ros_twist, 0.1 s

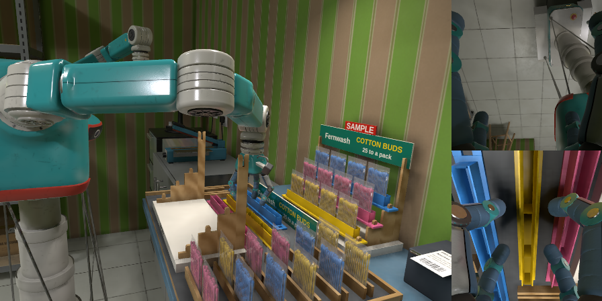R 507 -274 79, 0 0 -100, -64 77 0, 55, tips 0 -34 123, 35 0 123, 0 34 123, -34 0 123. L 333 269 321, 0 0 -100, 62 -78 0, 126, tips 0 73 123, 73 0 123, 0 -73 123, -73 0 123. Base. Camera 108 -936 372, 43 88 -21, 90 -43 3

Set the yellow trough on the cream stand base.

right_twist: {linear: {x: 0.000, y: 0.001, z: -0.033}, angular: {x: 0.00, y: 0.00, z: 0.00}}
right_gripper: {position: 0.056}
right_thumb: {thumb_x: 0.000, thumb_y: 0.000, thumb_z: 0.000}
right_index: {index_x: 0.000, index_y: 0.000, index_z: 0.000}
right_middle: {middle_x: 0.000, middle_y: 0.000, middle_z: 0.000}
right_ring: {ring_x: 0.000, ring_y: 0.000, ring_z: 0.000}
left_twist: {linear: {x: 0.000, y: 0.000, z: 0.000}, angular: {x: 0.00, y: 0.00, z: 0.00}}
left_gripper: {position: 0.126}
left_thumb: {thumb_x: 0.000, thumb_y: 0.000, thumb_z: 0.000}
left_index: {index_x: 0.000, index_y: 0.000, index_z: 0.000}
left_middle: {middle_x: 0.000, middle_y: 0.000, middle_z: 0.000}
left_ring: {ring_x: 0.000, ring_y: 0.000, ring_z: 0.000}
cmd_vel: {linear: {x: 0.000, y: 0.000}, angular: {z: 0.00}}
